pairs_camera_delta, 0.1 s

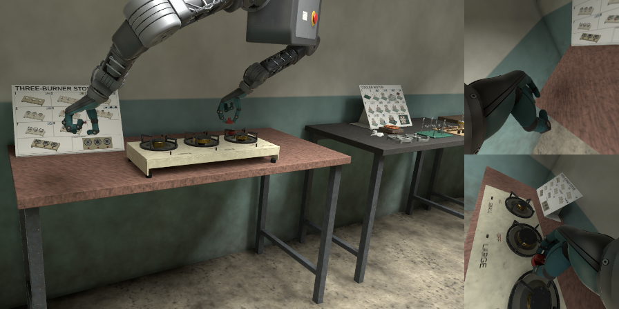R -12 -147 1678, -6 96 27, -99 -8 9, 27, tips 16 26 124, 25 67 125, 6 69 125, -10 43 55. L -471 -59 1250, -6 96 28, 100 7 -2, 18, tips 17 -24 106, 17 -71 107, 6 -43 74, -10 -40 66. Base. Camera 490, 6 -96 -27

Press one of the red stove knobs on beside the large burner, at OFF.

R: position x=-19 y=+14 z=-53 rotation rx=+0.4 ry=-6.6 rz=-1.9 grip=-15 thumb thumb_x=+4 thumb_y=+34 thumb_z=-14 index index_x=-3 index_y=-17 index_z=-5 middle middle_x=-1 middle_y=-17 middle_z=-7 ring ring_x=+0 ring_y=+0 ring_z=+0 | L: position x=+0 y=+0 z=+0 grip=+1 thumb thumb_x=+0 thumb_y=+0 thumb_z=+0 index index_x=+0 index_y=+0 index_z=+0 middle middle_x=+0 middle_y=+0 middle_z=-1 ring ring_x=+0 ring_y=+0 ring_z=+0 | base forward=+0 left=+0 turn_left=+0.0
